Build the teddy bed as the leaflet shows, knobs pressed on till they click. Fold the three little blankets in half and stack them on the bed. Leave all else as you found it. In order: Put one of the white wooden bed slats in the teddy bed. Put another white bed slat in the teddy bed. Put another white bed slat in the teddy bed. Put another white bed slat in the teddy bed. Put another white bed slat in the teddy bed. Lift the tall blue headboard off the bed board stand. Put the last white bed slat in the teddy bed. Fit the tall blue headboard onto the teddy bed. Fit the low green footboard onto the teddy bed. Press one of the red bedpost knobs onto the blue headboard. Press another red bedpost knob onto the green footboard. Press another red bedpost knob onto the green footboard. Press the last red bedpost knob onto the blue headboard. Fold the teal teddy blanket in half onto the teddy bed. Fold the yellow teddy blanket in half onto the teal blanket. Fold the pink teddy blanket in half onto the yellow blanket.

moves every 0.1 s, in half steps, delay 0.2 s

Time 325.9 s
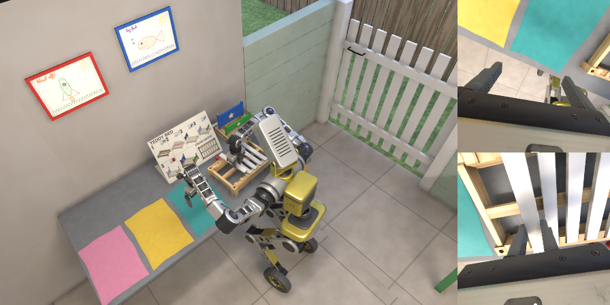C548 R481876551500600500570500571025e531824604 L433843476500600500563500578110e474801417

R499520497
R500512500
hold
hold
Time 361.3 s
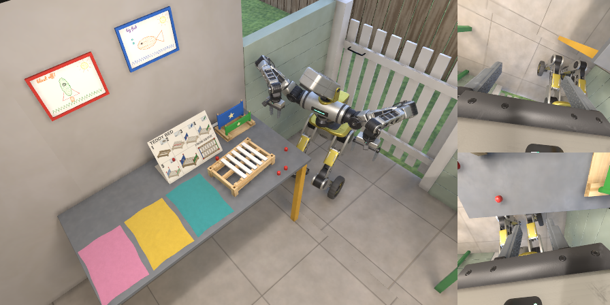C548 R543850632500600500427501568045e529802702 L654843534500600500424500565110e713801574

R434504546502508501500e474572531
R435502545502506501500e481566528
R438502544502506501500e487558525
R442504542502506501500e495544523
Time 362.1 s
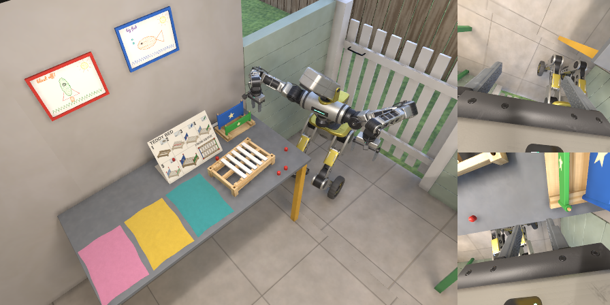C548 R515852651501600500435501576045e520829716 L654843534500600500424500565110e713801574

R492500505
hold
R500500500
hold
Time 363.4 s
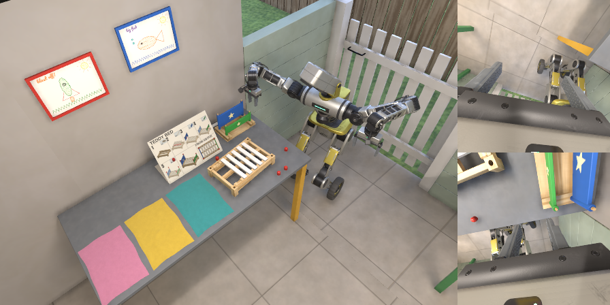C548 R511841654500600500436500577045e521821717 L654832534500600500424500564110e713792574

R500464500e500464500 L500464500e501462498
R500462500e500460500 L500460500e500460500
R500460500e500460500 L500460500e500460500
R500460500e498460499 L500462500e500460500
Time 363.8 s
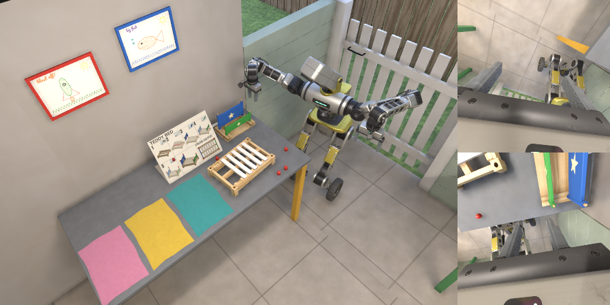C548 R511832654500600500436500577045e521812717 L654823534500600500424500565110e713783574

R500462500e500460500 L500462500e501460498
R500460500e500460500 L500460500e500460500
R500460500e500460500 L500460500e500460500
R500460500e500458500 L500460500e500460500
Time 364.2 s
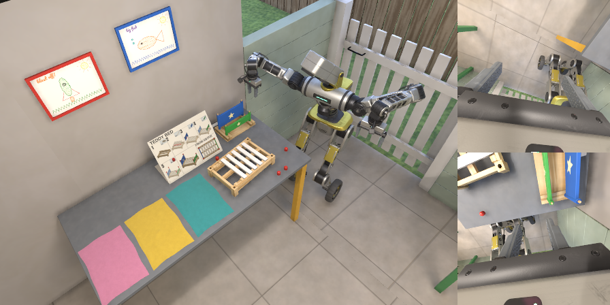C548 R511823654500600500436500577045e521802717 L654814534500600500424500565110e713774574

R500460500e500460500 L500460500e500460500
R500466500e500464500 L500466500e501462498
R500478500e499472502 L500478500e504470498
L500492500e503484499
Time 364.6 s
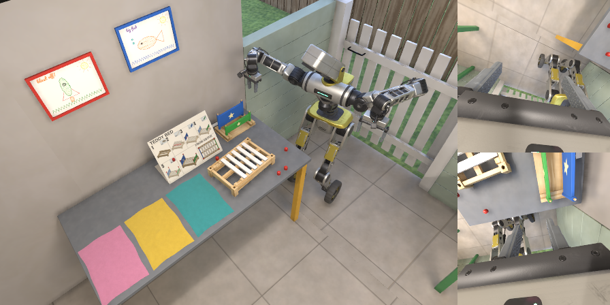C548 R511814654500600500436500577045e521793717 L654805534500600500424500565110e713765574

L500498500e500496500
hold
hold
hold
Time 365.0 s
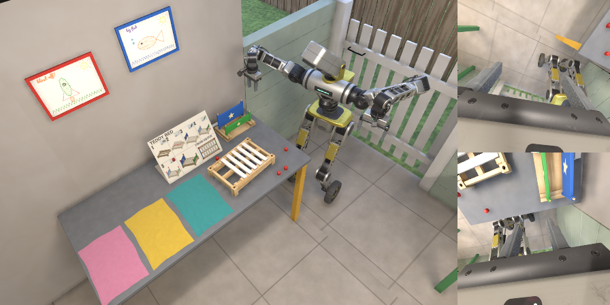C548 R511813654500600500436500577045e521790718 L654803534500600500424500565110e713761573

R500498500 E494501
E475504
E453507
E444508
E456507
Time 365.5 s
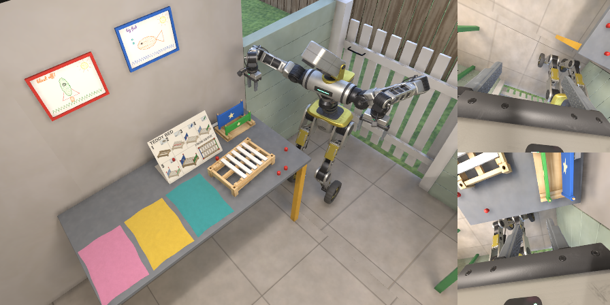C548 R511812654500600500436500577045e521790718 L654803534500600500424500565110e713761574

hold
hold
hold
hold
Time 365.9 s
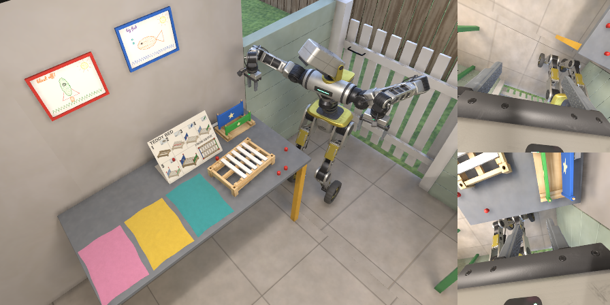C548 R511812654500600500436500577045e521790718 L654803534500600500424500565110e713761574

hold
hold
R494504498501502498500
R485510495503502497500
R474518490503500497500e492502487
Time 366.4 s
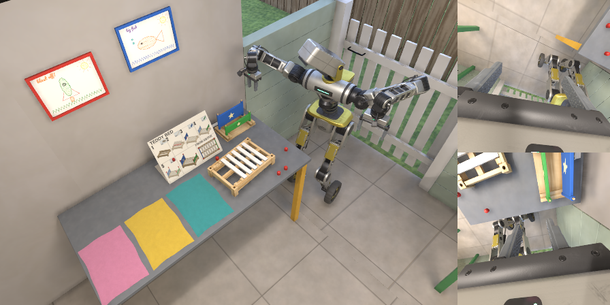C548 R511812654500600500436500577045e521790718 L654803534500600500424500565110e713761574

R465526485504500495500
R454534481506502494500
R445540476506502494500
R440544477507502492500
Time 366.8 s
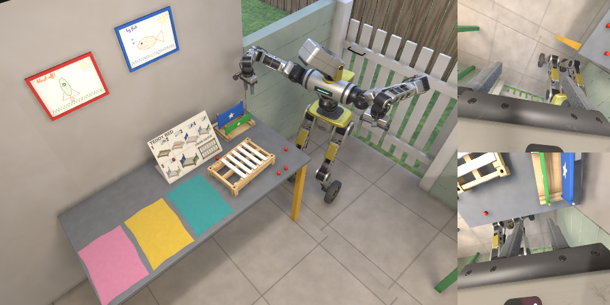C548 R504817651504600503437500578045e519790715 L654803534500600500424500565110e713761574

R440544479507502492500
R437548486507504492500
R439550495507502492500
R443552509507502492500
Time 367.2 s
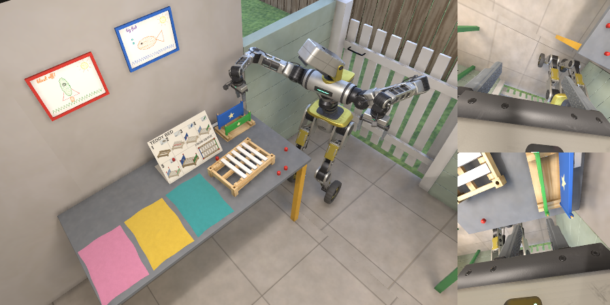C548 R491827646511599508438500579045e516787706 L654803534500600500424500565110e713761574

R447554523507500492500e491506476
R451554535507500492500
R457552543507500492500
R460552546507500492500e490530491
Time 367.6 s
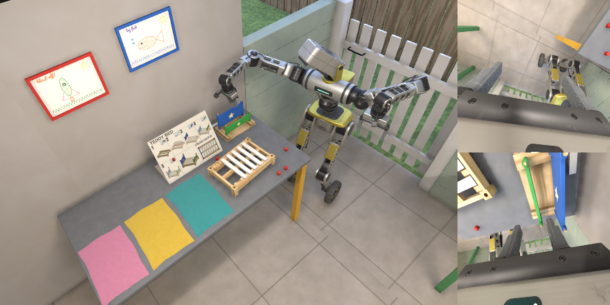C548 R479839649518597514439500579045e513788699 L654803534500600500424500565110e713761574

R463548545507500492500
R469540538506500494500
R476532530504500495500
R483522520503500497500
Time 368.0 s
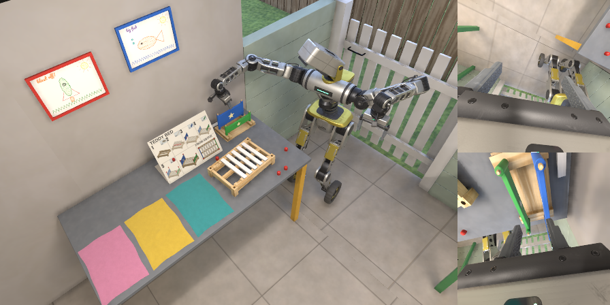C548 R470850659526595519439500580045e511793696 L654803534500600500424500565110e713761574

R490514512
R494506506
R497502503
hold
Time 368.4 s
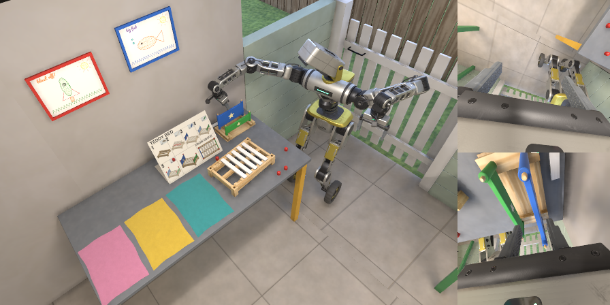C548 R467854663528594521439500579045e510795693 L654803534500600500424500565110e713761574

hold
R500508500
R498516499500498500500
R496528499
R494538498500498500500
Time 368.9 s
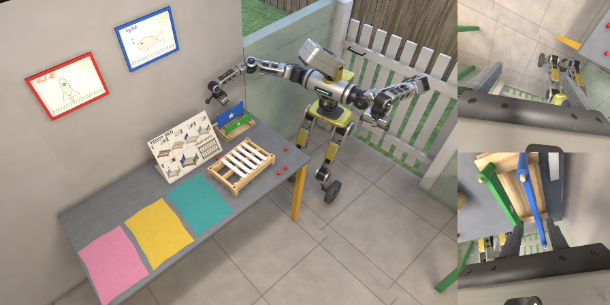C548 R466855663527594521439500579045e510796693 L654803534500600500424500565110e713761574

R496538499500498500500
R498534499500498500500
R498532499
R498530499
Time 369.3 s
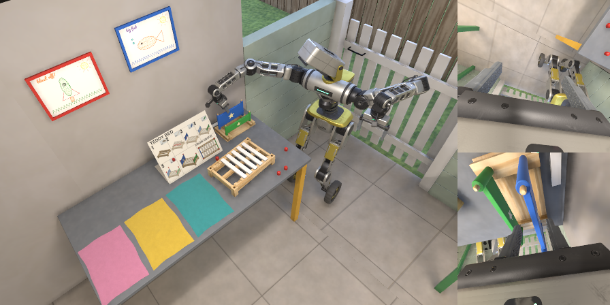C548 R465863663527594521438500578045e509799691 L654803534500600500424500565110e713761574

R499528497
R500528500
R500522500
R500516500
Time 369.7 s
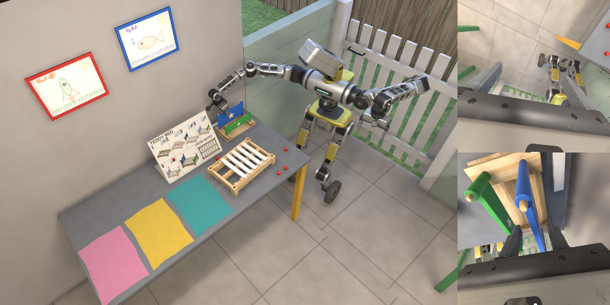C548 R465869663527594521438500578045e509801690 L654803534500600500424500565110e713761574

R500508500
hold
hold
R500500500500500500460
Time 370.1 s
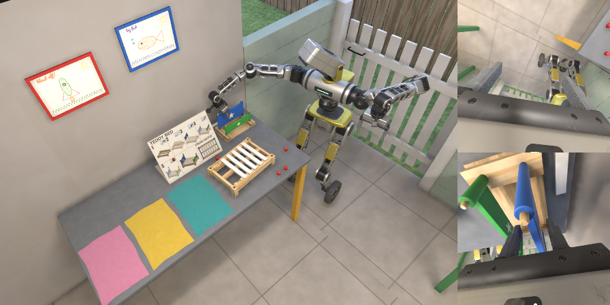C548 R465873663527594521438500578045e509803689 L654803534500600500424500565110e713761574

R500500500500500500460
R500500500500500500460
R500500500500500500488
hold
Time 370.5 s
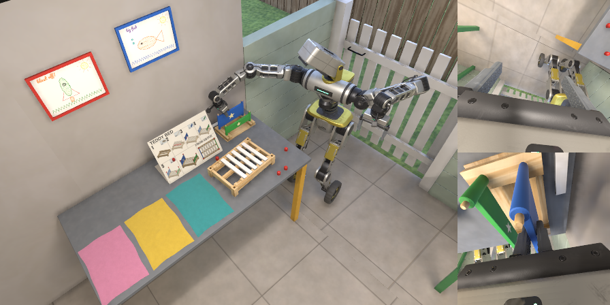C548 R465873663527594521438500578012e508803689 L654803534500600500424500565110e713761574

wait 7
R500494500
R500486500
R502478501
R502476501
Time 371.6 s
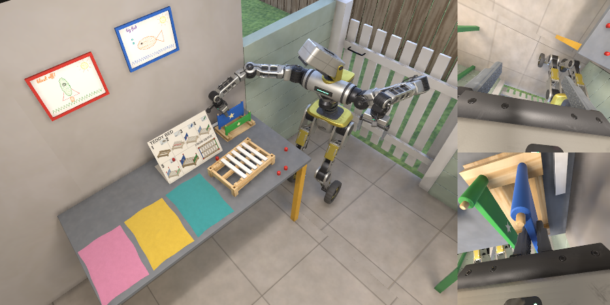C548 R465873663527594522438500578012e509803690 L654803534500600500424500565110e713761574

R501476498
R501476498
R500472500
R500468500
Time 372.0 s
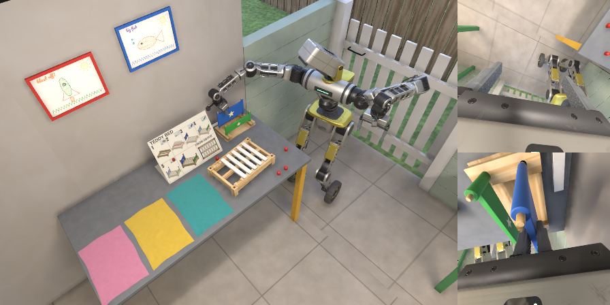C548 R465868663527594521438500578012e509801691 L654803534500600500424500565110e713761574

R500466500
R500464500
R500470500
R500480500
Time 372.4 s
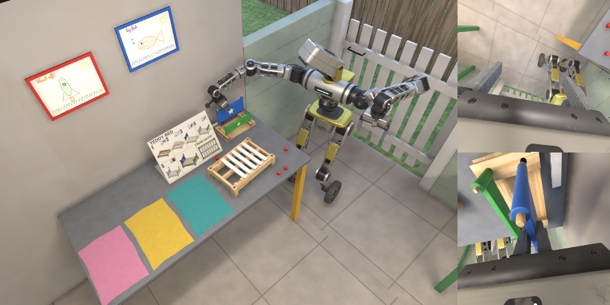C548 R465861663527594521438500578012e509799691 L654803534500600500424500565110e713761574

hold
hold
R500498500
hold
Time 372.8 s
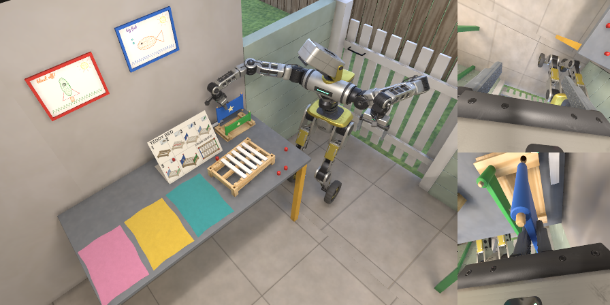C548 R465857663527594521438500578012e509798692 L654803534500600500424500565110e713761574

hold
L502500501
L504502499501500503500
L508504501503498505500
L511504499503498509500
L513506500505498512500
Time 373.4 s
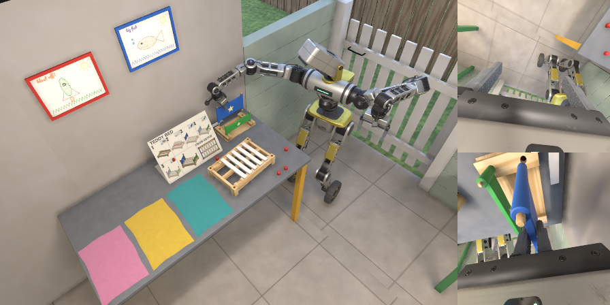C548 R465857663527594521438500578012e509798692 L654803534499600500423499564110e714762574

L515510500505498512500
L514514502506498514500
L511516506507500517500e531554489
L506518506509502519500e530564484
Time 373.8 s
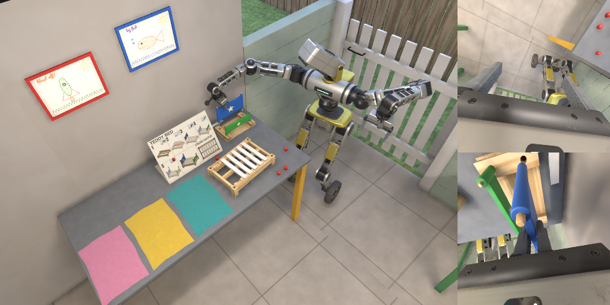C548 R465857663527594521438500578012e509798692 L657805535489599504423489563110e719768573

L499522504510504520500e523566480
L491522508510508520500e516570476
L482522511510510522500e509576471
L473522512510514522500e499580464
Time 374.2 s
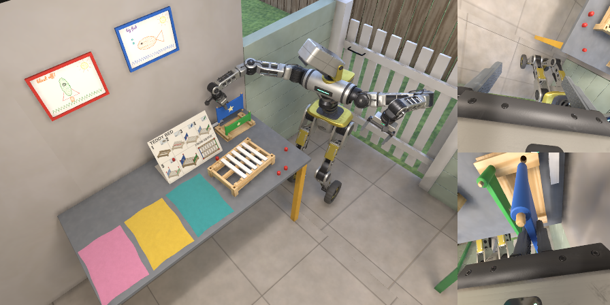C548 R465857663527594521438500578012e509798692 L658809536474596511427473563110e725781570

L462520513509520519500e488574458
L454518513506526521500e475566452
L445516514502534520500e465562451
L439514514498538518500e454554446
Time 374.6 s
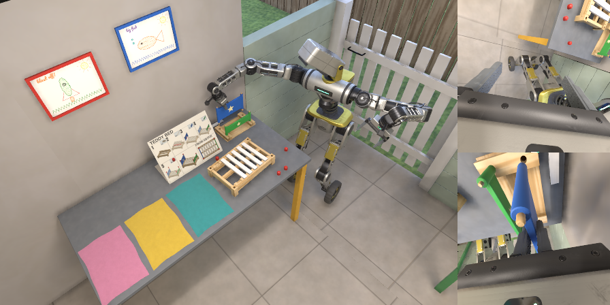C548 R465857663527594521438500578012e509798692 L651814539461590522442458570110e725798562

Re503496499 L434510517495542517500e445540449
R502500501 L430504522491546514500e440526450
L427498525488548511500e432512449
L426494529484548510500e427496452
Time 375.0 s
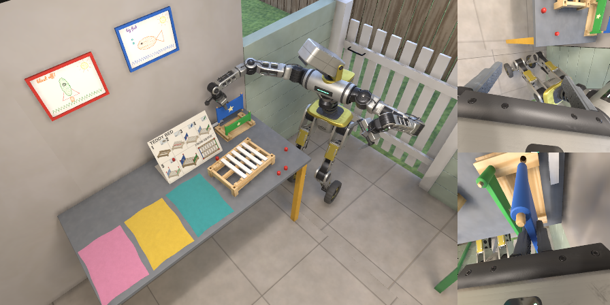C548 R465857663527594521438500578012e509797692 L637817542458585532472454584110e716810551

L428490534481546507500e427488458
L434488536480544504500e424478463
Re499496497 L440490538479544502500e429466473
L446492538475542498500e433460479
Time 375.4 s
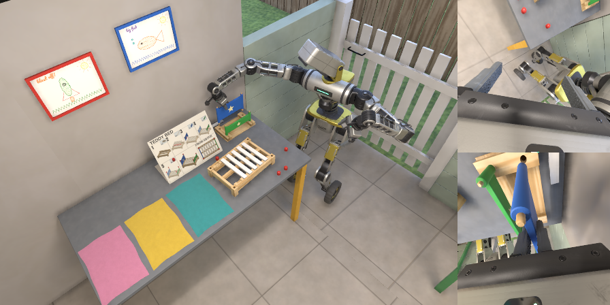C548 R465857663527594521438500578012e510798692 L620815549466587536507465593110e699810540

L453494536474540496500e435454486
L461498530473538492500e439446493
L467502523474534490500e448448498
L475502519476530490500e455452503
